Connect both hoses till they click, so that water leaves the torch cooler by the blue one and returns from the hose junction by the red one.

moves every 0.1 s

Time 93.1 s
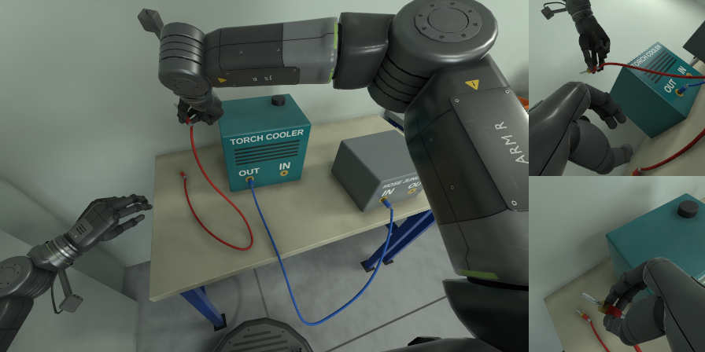C546 R450565361438577517553524582010t515533624i523558625m506558624r490543556l478542551e544519316 L420609321539556573449579467027t515475624i524432625m506432625r490460566l479461559e386608204 E491546

R486498494500497500500 L490499490500497500500 B501497486
R487498494500497500500 L491499491500497500500e506502489 B501498487
R488499495500498500500 L491499492 B500498487
R488499495500498500500 L492499492500498500500 B500498488
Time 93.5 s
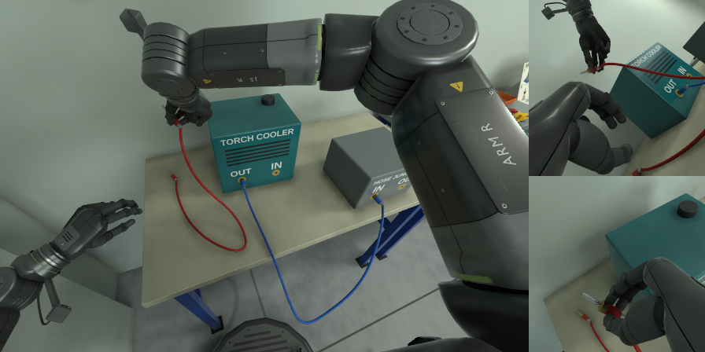C546 R444565359438577515550524583010t515533624i523558625m506558624r490543556l478542551e539519316 L415608318537556574450579465027t515475624i524432625m506432625r490460566l479461559e388608199 E491546

R490498495500498500500 L493499493500498500500 B500498489
R492499495500498500500 L494499494500498500500 B500498491
R493500496500498500500 L494499494500498500500 B500498492
R493499496 L496499494 B501498492
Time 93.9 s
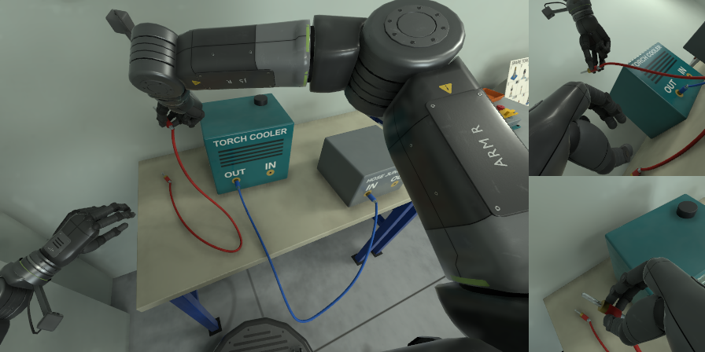C546 R440565357438577513547524585010t515533624i523558625m506558624r490543556l478542551e536520315 L412608315534556576451579464027t515475624i524432625m506432625r490460566l479461559e389607196 E491546

R494499497500499500500 L496499496500499500500 B501499493
R495499498500499500500 L497499497500499500500 B500499494
R496499498 L497499497 B500499496
R498499497500499501500 L499499497500499501500 B500499497
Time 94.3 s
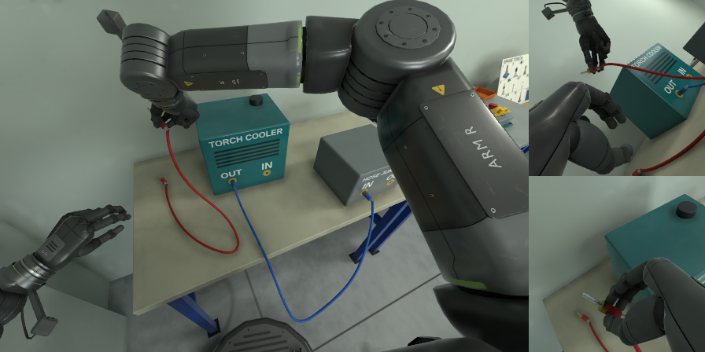C546 R438565356437577513546524585010t515533624i523558625m506558624r490543556l478542551e534520315 L411608314534556576452580463027t515475624i524432625m506432625r490460566l479461559e390607195 E491546

R499499498 L500499498 B500500498
Rt502520493m500490495 L500499499 B500500498
hold
hold
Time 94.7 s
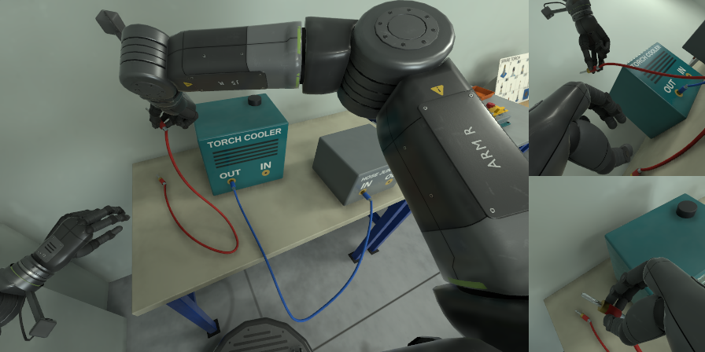C546 R437565355437577512546524586010t515533624i523558625m507558624r490543556l478542551e534520315 L410608313533556576452579463027t515475624i524432625m506432625r490460566l479461559e390606194 E491546

hold
hold
hold
hold
hold
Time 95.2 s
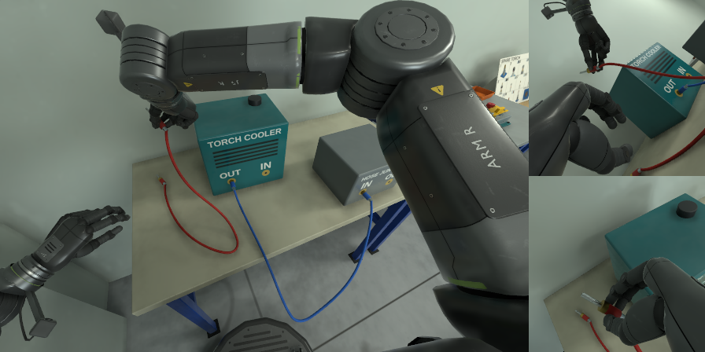C546 R437565355437577512546524586010t515533624i523558625m507558624r490543556l478542551e534520315 L410608313533556576452579463027t515475624i524432625m506432625r490460566l479461559e390606194 E491546

L500501512496501502500
L498503525491503505500
L497506537487504507500
L496509543484504508500
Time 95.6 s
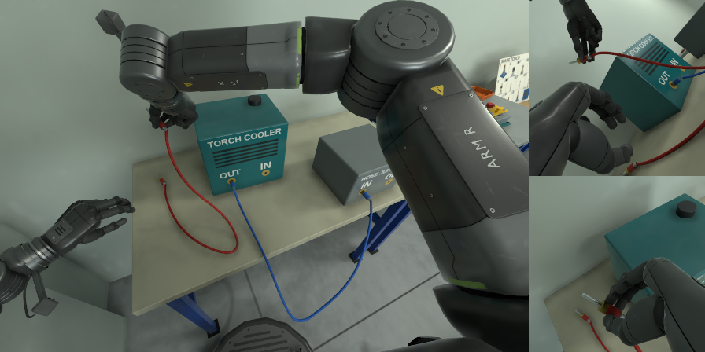C546 R437565356437576513546524586010t515533624i523558625m507558624r490543556l478542551e534520315 L409610320532563570447574458027t515475624i524432625m506432625r490460566l479461559e379599204 E491546

L495507545483503509500e467467556
L494503542484502510500e483481555
L496500540486501509500e496496554
L496497544485501509500e507505561
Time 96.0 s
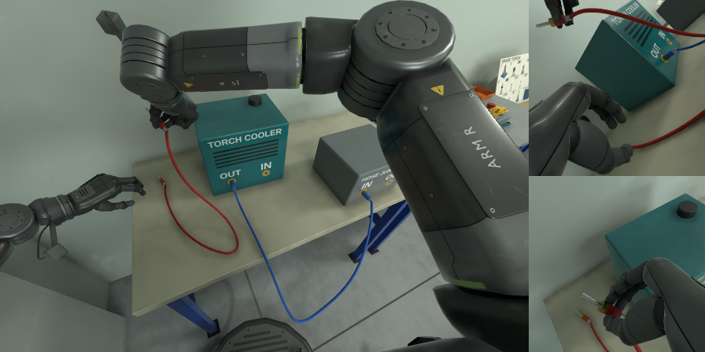C547 R437565355437577512546524586010t515533624i523558625m507558624r490543556l478542551e534520315 L407614337526581552437555446027t515475624i524432625m506432625r490460566l479461559e370590227 E491546

L497494549483501510500e517508571
L497490552482500511500e522499579
L498491552480499512500e524485579
L499495547480499512500
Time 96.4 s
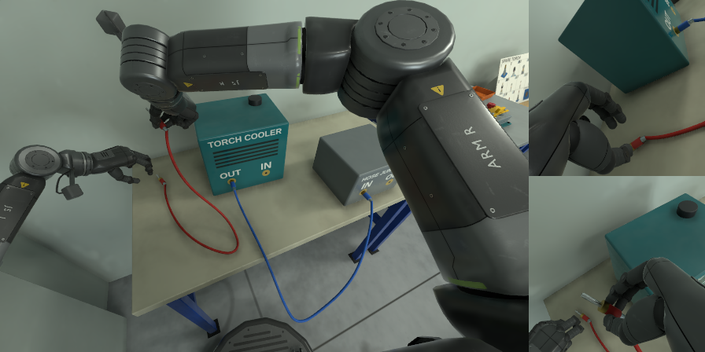C547 R437565355437577512546524586010t515533624i523558625m507558624r490543556l478542551e534520315 L404613357514595530430531435027t515475624i524432625m506432625r490460566l479461559e379590259 E491546

L501502535482499511500
L501509521486499509500
L501513509491499507500
L501511503495499504500
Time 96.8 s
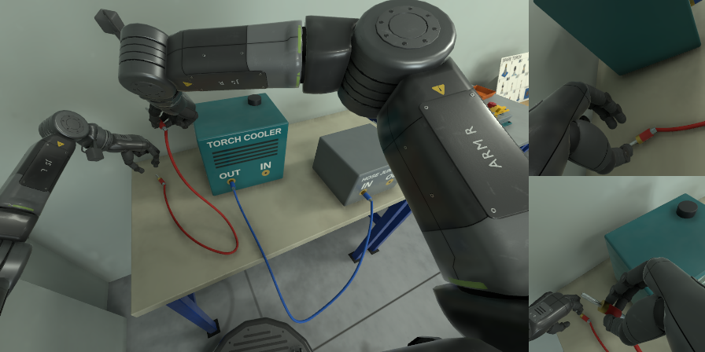C547 R437565355437577512546524586010t515533624i523558625m507558624r490543556l478542551e534520314 L403616369499600504428503430027t515475624i524432625m506432625r490460566l479461559e387581277 E491546

L501506500498499502500
hold
L502499499
hold
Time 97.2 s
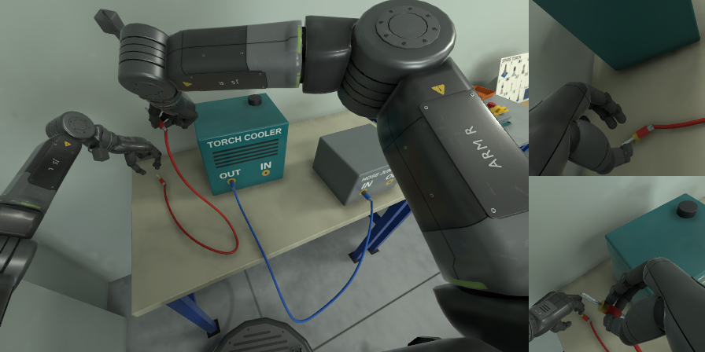C547 R437565355437577512546524586010t515533624i523558625m507558624r490543556l478542551e534520314 L403617370497600502429500430027t515475624i524432625m506432625r490460566l479461559e388581278 E491546

hold
hold
L503498499
L504498500
hold
